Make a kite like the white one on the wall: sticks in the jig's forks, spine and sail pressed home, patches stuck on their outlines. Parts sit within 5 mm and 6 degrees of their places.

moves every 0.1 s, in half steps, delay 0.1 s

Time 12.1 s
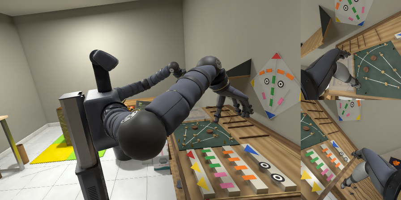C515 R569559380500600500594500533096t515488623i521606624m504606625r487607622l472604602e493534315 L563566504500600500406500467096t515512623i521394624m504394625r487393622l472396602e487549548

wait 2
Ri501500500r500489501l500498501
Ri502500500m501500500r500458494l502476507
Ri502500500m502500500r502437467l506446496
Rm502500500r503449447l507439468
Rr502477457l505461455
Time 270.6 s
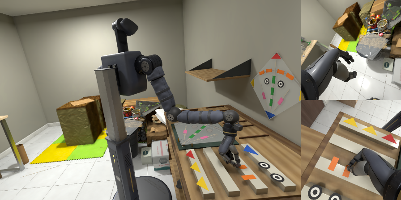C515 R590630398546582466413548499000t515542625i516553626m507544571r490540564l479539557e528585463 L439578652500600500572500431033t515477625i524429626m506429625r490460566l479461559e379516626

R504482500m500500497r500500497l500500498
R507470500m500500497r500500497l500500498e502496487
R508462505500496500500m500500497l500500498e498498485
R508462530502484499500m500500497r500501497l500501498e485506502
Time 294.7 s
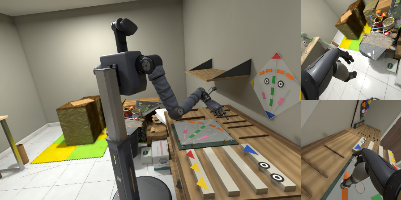C515 R614610494538592496521487403072t515488623i515606624m507544574r490541566l479539560e532584467 L430578651500600500576500435033t515477625i524429626m506429625r490460566l479461559e371516622

hold
hold
hold
hold
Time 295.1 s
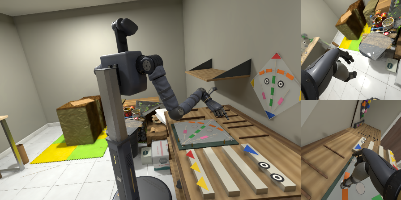C515 R615611493538592496521488403072t515488623i515606624m507544574r490541566l479539560e532584467 L430578651500600500576500435033t515477625i524429626m506429625r490460566l479461559e372516622

hold
hold
R500504500 L500504500
R500516500e500516500 L500516500e500516500
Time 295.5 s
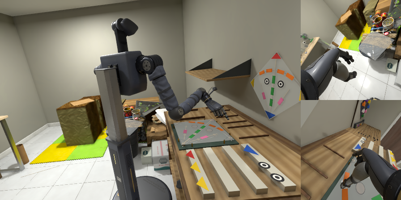C515 R615611493538592496521488403072t515488623i515606624m507544574r490541566l479539560e532584467 L431578651500600500576500435033t515477625i524429626m506429625r490460566l479461559e372516622

R500532500e500534500 L500532500e500534500
R500544500e500544500 L500544500e500544500
R500544500e500544500 L500544500e500542500
R500536500e502540499 L500536500e500540500
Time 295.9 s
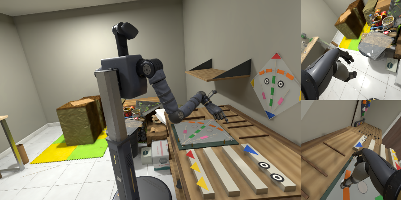C515 R615618493538592496521488403072t515488623i515606624m507544574r490541566l479539560e531590467 L430585651500600500576500435033t515477625i524429626m506429625r490460566l479461559e372522622

R500520500e502526499 L500520500e499526498
hold
hold
hold
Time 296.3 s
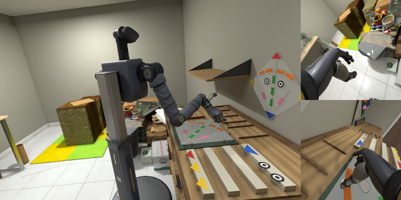C515 R615622493538592496521488403072t515488623i515606624m507544574r490541566l479539560e532596467 L431589651500600500576500435033t515477625i524429626m506429625r490460566l479461559e372527622

hold
R500502496t500502501i500499500
R500502472499502503500t500514502i500491502
R503500445500504507500t500516501i500489502
R503500422501506509500t500513501i500485497
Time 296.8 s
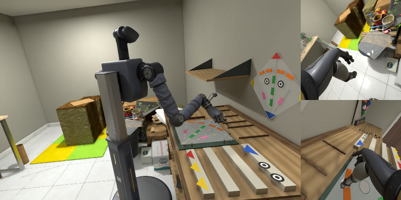C515 R615622491537593496520488403067t515491624i515603624m507544574r490541566l479539560e531596466 L431589652500600500576500435033t515477625i524429626m506429625r490460566l479461559e372527622

R504500407501506509500t500506500i500488493
R502502401500506512500i500488486
R503502403500506512500t500499497i501489485e496484449
R504500405500508512500t500504494i500496493e498482450
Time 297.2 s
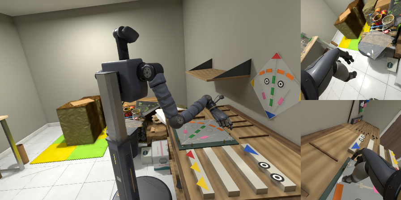C515 R615622472530595495517490402044t515504625i515584618m507544574r490541566l479539560e529594457 L431589651500600500576500435033t515477625i524429626m506429625r490460566l479461559e372527622

R503500403500508512500t500509487i500497496
R503502403502508511500t500511483
R503502403501506509500t500508490i500500499
R505500402499506510500t500504502i501494497m500500499r500500499l500500499
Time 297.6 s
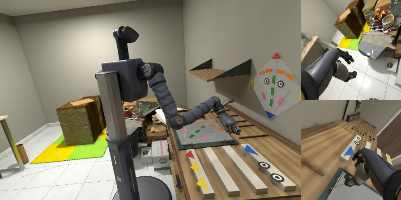C515 R615623452522597495513492401032t516513613i516577608m507544574r490541566l479539560e529590447 L431589651500600500576500435033t515477625i524429626m506429625r490460566l479461559e372527622

R503502403500508512500t500499500i500499499m499500500r500500501l500501500e504478463
R503502403502508511500t500504496i500497498m500500499r499500500e506476464
R503502403502506511500t501512492i501493498m500500497r500500497l500500498
R503500403502506511500t500498500i500501501m500500501r500499500l500499500
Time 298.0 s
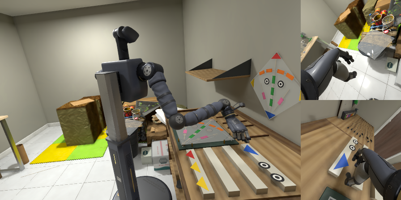C515 R616623431514599494508493401027t516517610i516574607m506544574r490541566l479540559e529586439 L431589651500600500576500435033t515477625i524429626m506429625r490460566l479461559e372527622

R503502403500508512500t500496499i499504501m500500501r500500501
R503502403499508510500t500494500i499506502m500500502r500500502
R503504406501506509500
R502518420501504509500
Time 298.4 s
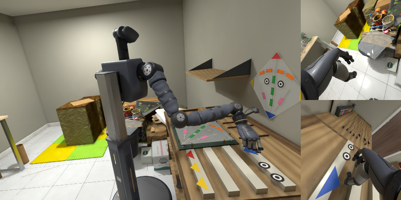C515 R616624410505600495504495400027t516518607i516576607m506544574r490540566l479539559e532581434 L430589651500600500576500435033t515477625i524429626m506429625r490460566l479461559e372527622

R502534441500504507500
R501542467e513492499
R501542490 L500500500
R500536500
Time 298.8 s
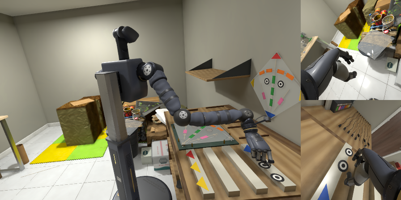C515 R616630397500600496501496400027t516518607i516576608m506544574r490540566l479539559e535578432 L431589651500600500576500435033t515477625i524429626m506429625r490460566l479461559e372527622

R499530503
R500516500
hold
R500500500
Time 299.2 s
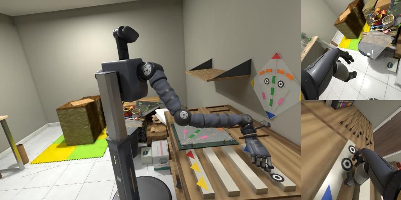C515 R617636397500600495501495400027t516518607i516576608m506544574r490540566l479539559e536578433 L431589651500600500576500435033t515477625i524429626m506429625r490460566l479461559e372527622

hold
Rt500504500i500496500
R498500501t501505500i501495500
Ri501495500
hold
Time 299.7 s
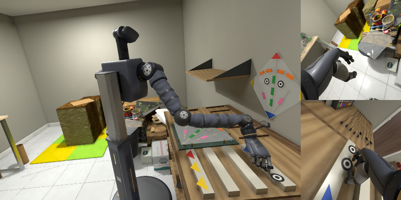C515 R616636397500600495501495400022t517521607i517572608m506544574r490540566l479539559e536579433 L430589651500600500576500435033t515477625i524429626m506429625r490460566l479461559e372527622

Ri500498500
Rt500501500
Rt499498500
Rt499500499i500497499m500500498r500500498l500501498
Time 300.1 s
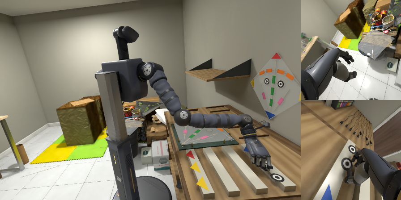C515 R616636397500600495501495400019t517522607i517570608m506544574r490540566l479539559e535579433 L430589651500600500576500435033t515477625i524429626m506429625r490460566l479461559e372527622

R500498500t500501499m500500497r500500497
R500496500m500500497l501500497
R500494500m500500497r500500497l501501498
R500492500t500501500m500500497r500501498l500501498
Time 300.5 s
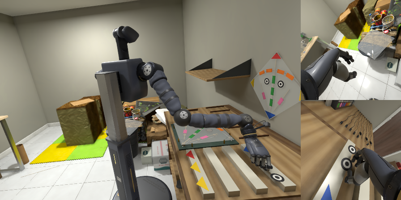C515 R616636397500600495501495400018t517523606i517568607m506544571r490540563l479539557e535579433 L431589651500600500576500435033t515477625i524429626m506429625r490460566l479461559e372527622

R500490500i500498500
R500488500
R500484500m500500501l500499501
R498482501i500502500m500500502r500500501
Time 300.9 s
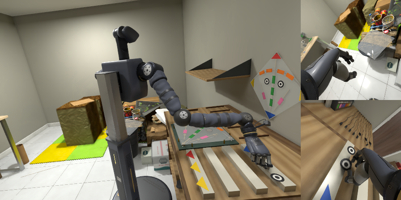C515 R616633397500600495501495400016t517524606i517566607m506544569r490541561l478540556e535578433 L431589651500600500576500435033t515477625i524429626m506429625r490460566l479461559e372527622

R498480501r500500502
R496470509500496500500m500500502l501500501
R491462524500490500500i500497500l501500501
R476474554500476500500i500497500r500500501
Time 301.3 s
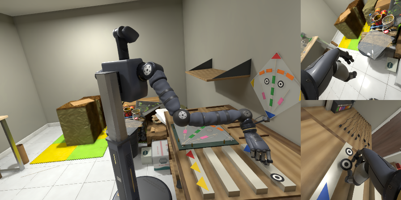C515 R616628398501600495503495400017t517524606i517568607m506544571r490541563l479539557e534578432 L431589651500600500576500435033t515477625i524429626m506429625r490460566l479461559e372527622

R465492583501462502500t500499500m500500501l500500501e434516486
R457502600501456502500i500503500e427516487
R457502604500454500500e431512489
R457504604500456500500i500501500r500499501e439510494
